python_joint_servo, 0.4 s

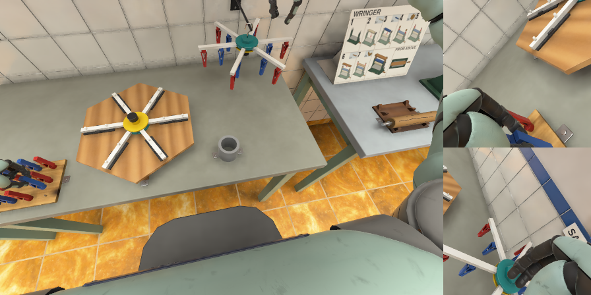R joints 78 69 -47 84 117 -86 24, 580 -264 352, 0 0 -100, 82 57 0, 26, tips 13 20 105, 18 59 105, 3 59 105. L joints -18 56 23 117 80 -76 26, 356 480 109, 0 0 -100, -100 2 0, 0, tips 13 -31 104, 14 -50 105, 5 -37 54. Torso joints 278. Base. Camera 105 -12 587, 47 -11 -88, -19 -98 2
right.servo_j([1.362, 1.197, -0.815, 1.475, 2.039, -1.501, 0.415])
right.gripper.move(0.026)
right.move_thumb(0.013, 0.020, 0.105)
right.move_index(0.018, 0.059, 0.105)
right.move_middle(0.003, 0.059, 0.105)
left.servo_j([-0.308, 0.976, 0.406, 2.035, 1.399, -1.320, 0.452])
left.gripper.move(0.000)
left.move_thumb(0.013, -0.031, 0.104)
left.move_index(0.014, -0.050, 0.105)
left.move_middle(0.005, -0.037, 0.054)
torso.move(0.278)
base.move(0.000, 0.000, 0.000)

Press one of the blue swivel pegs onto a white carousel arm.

right.servo_j([1.360, 1.198, -0.814, 1.477, 2.039, -1.499, 0.415])
left.servo_j([-0.017, 1.058, 0.179, 2.100, 1.337, -1.482, 0.810])
left.move_thumb(0.015, -0.044, 0.099)
left.move_index(0.016, -0.037, 0.101)
left.move_middle(0.005, -0.037, 0.053)
